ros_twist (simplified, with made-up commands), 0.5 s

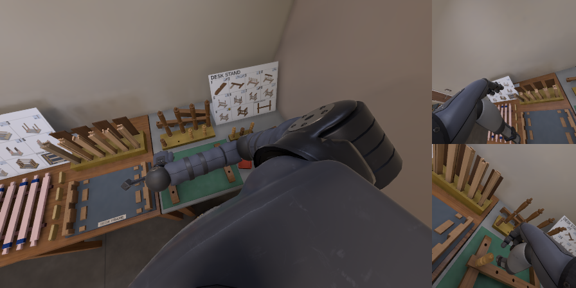R 423 -29 155, 6 -2 -100, 92 -39 6, 9, tips 15 30 124, 15 64 126, 7 44 70, -10 40 63, -22 40 56. L 562 219 616, 0 0 -100, -100 0 0, 96, tips 15 12 123, 21 -106 124, 4 -106 125, -13 -107 122, -28 -104 102. Base. Head -41 62. Camera 99 -41 801, 36 -31 -88, -65 -76 0

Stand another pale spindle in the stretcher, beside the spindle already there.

right_twist: {linear: {x: 0.074, y: -0.201, z: 0.021}, angular: {x: 0.00, y: 0.00, z: 0.00}}
right_gripper: {position: 0.009}
right_thumb: {thumb_x: 0.000, thumb_y: 0.000, thumb_z: 0.000}
right_index: {index_x: 0.000, index_y: 0.000, index_z: 0.000}
right_middle: {middle_x: -0.001, middle_y: 0.000, middle_z: 0.007}
right_ring: {ring_x: 0.000, ring_y: 0.000, ring_z: 0.004}
right_little: {little_x: 0.001, little_y: -0.001, little_z: 0.005}
left_twist: {linear: {x: 0.000, y: 0.000, z: 0.000}, angular: {x: 0.00, y: 0.00, z: 0.00}}
left_gripper: {position: 0.096}
left_thumb: {thumb_x: 0.000, thumb_y: 0.000, thumb_z: 0.000}
left_index: {index_x: 0.000, index_y: 0.000, index_z: 0.000}
left_middle: {middle_x: 0.000, middle_y: 0.000, middle_z: 0.000}
left_ring: {ring_x: 0.000, ring_y: 0.000, ring_z: 0.000}
left_little: {little_x: 0.000, little_y: 0.000, little_z: 0.000}
cmd_vel: {linear: {x: 0.000, y: 0.000}, angular: {z: 0.000}}
head: {pan: 0.00, tilt: 0.00}
